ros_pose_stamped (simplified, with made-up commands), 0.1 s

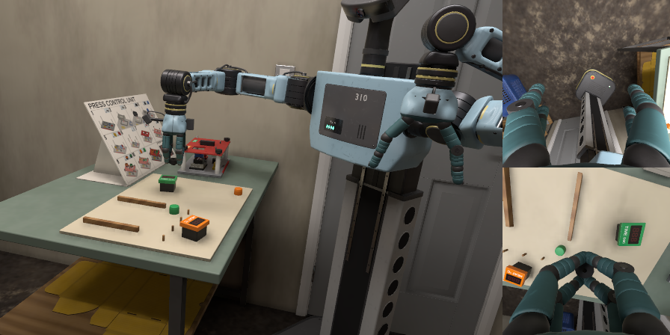R 456 -333 944, 1 1 -100, -55 -83 -1, 0, tips 19 -3 130, 19 3 130, -19 0 129, -19 -6 131. L 301 300 1091, 0 0 -100, 48 -88 0, 112, tips 19 66 131, 19 -66 131, -19 -66 131, -19 66 131. Base. Camera 894 606 1237, -59 -76 -28, -80 59 9
right_pose: {position: {x: 0.4562, y: -0.3327, z: 0.9443}, orientation: {x: -0.957, y: 0.289, z: -0.004, w: 0.005}}
right_gripper: {position: 0.0000}
right_thumb: {thumb_x: 0.0190, thumb_y: -0.0034, thumb_z: 0.1299}
right_index: {index_x: 0.0186, index_y: 0.0030, index_z: 0.1298}
right_middle: {middle_x: -0.0186, middle_y: 0.0000, middle_z: 0.1294}
right_ring: {ring_x: -0.0186, ring_y: -0.0061, ring_z: 0.1314}
left_pose: {position: {x: 0.3012, y: 0.3004, z: 1.0913}, orientation: {x: 0.969, y: 0.246, z: -0.001, w: 0.002}}
left_gripper: {position: 0.1117}
left_thumb: {thumb_x: 0.0186, thumb_y: 0.0661, thumb_z: 0.1311}
left_index: {index_x: 0.0186, index_y: -0.0661, index_z: 0.1310}
left_middle: {middle_x: -0.0186, middle_y: -0.0661, middle_z: 0.1310}
left_ring: {ring_x: -0.0186, ring_y: 0.0661, ring_z: 0.1310}
base: {forward: 0.0000, left: 0.0000, turn_left: 0.000}

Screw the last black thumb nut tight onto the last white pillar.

right_pose: {position: {x: 0.4140, y: -0.3882, z: 0.9543}, orientation: {x: -0.970, y: 0.243, z: 0.002, w: 0.001}}
right_thumb: {thumb_x: 0.0181, thumb_y: 0.0062, thumb_z: 0.1252}
right_index: {index_x: 0.0186, index_y: -0.0128, index_z: 0.1207}
right_middle: {middle_x: -0.0186, middle_y: -0.0156, middle_z: 0.1205}
right_ring: {ring_x: -0.0186, ring_y: 0.0141, ring_z: 0.1200}
left_pose: {position: {x: 0.3010, y: 0.3001, z: 1.0915}, orientation: {x: 0.969, y: 0.246, z: -0.001, w: 0.001}}
